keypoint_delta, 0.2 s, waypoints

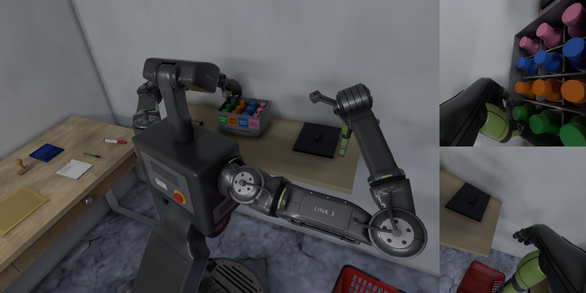R 334 534 670, 0 100 1, 66 -1 75, 96, tips 15 -12 123, 21 106 124, 4 106 125, -13 107 122, -28 104 102. L -3 681 1281, -14 91 39, -94 0 -34, 17, tips 15 -24 124, 15 -70 126, 6 -43 74, -10 -40 66, -21 -39 60. Base. Camera 797, -6 60 80, 99 10 0

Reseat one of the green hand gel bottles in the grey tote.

R500500500t500500500 L500504501494500497502501501t500500500i500500499m500500500r500500500l500500500 B500500500
